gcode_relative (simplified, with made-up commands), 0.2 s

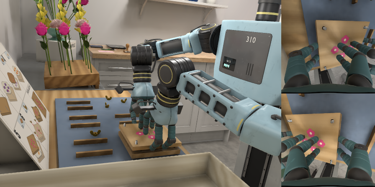R 395 -70 58, 0 32 -95, 0 -95 -32, 46, tips 19 -31 131, 19 31 131, -19 31 131, -19 -31 131. L 396 36 60, 0 -32 -95, 1 -95 32, 45, tips 19 31 131, 19 -31 131, -19 -31 131, -19 31 131. Base. Camera 674 623 376, -34 -90 -28, -94 33 9

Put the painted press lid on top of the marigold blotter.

T1 G91 G1 X-0.2 Y-6.5 Z0.4 A0.0 B0.0 C0.0 S29.2
T2 G91 G1 X0.0 Y6.7 Z-0.1 A0.0 B0.0 C0.0 S29.0
